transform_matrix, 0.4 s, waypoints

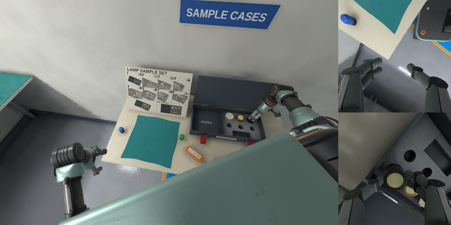R 342 -687 78, 0 1 -100, -27 96 1, 44, tips 0 -30 145, 12 29 146, -12 31 146. L 382 247 126, 15 0 -99, -99 0 -15, 53, tips 0 36 146, 12 -35 146, -12 -35 146. Base. Head -20 57. Camera 119 -27 807, 51 -18 -84, -34 -94 0
right matrix: -0.962 -0.273 0.000 0.342 -0.273 0.962 0.011 -0.687 -0.003 0.011 -1.000 0.078; gripper: 0.044; thumb: 0.000 -0.030 0.145; index: 0.012 0.029 0.146; middle: -0.012 0.031 0.146
left matrix: 0.001 -0.988 0.153 0.382 -1.000 0.000 0.003 0.247 -0.003 -0.153 -0.988 0.126; gripper: 0.053; thumb: 0.000 0.036 0.146; index: 0.012 -0.035 0.146; middle: -0.012 -0.035 0.146
base: 0.000 0.000 0.000
head: -0.350 0.998

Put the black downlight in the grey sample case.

right matrix: -0.962 -0.274 0.000 0.341 -0.274 0.962 0.001 -0.688 0.000 0.001 -1.000 0.076; gripper: 0.029; thumb: 0.000 -0.016 0.141; index: 0.012 0.019 0.144; middle: -0.012 0.019 0.143
left matrix: 0.001 -0.988 0.153 0.381 -1.000 -0.001 0.002 0.247 -0.002 -0.153 -0.988 0.126; gripper: 0.054; index: 0.012 -0.035 0.147; middle: -0.012 -0.035 0.147
